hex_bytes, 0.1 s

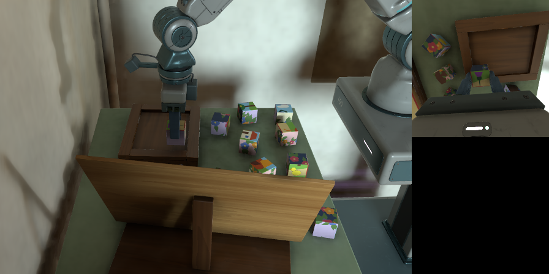R -52 535 780, -1 100 1, 2 -1 100, 39. Camera 612, 2 58 81, 100 -3 0

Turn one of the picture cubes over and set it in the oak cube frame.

7F680382981B7FC7FEBD4
